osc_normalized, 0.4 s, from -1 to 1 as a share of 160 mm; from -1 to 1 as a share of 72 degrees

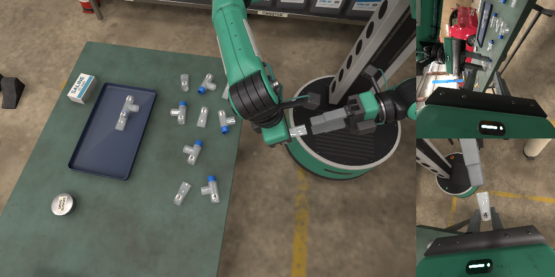R 516 -422 126, -14 46 -88, 95 30 1, 23. L 493 -356 148, 29 -89 -34, -10 32 -94, 41. Camera 831 -527 732, -40 -12 -91, -19 98 -4

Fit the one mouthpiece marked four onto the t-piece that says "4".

[0.002, 0.000, -0.002, 0.000, 0.000, 0.000, 1.00, 0.055, -0.169, -0.065, 0.000, 0.000, 0.000, 0.25]
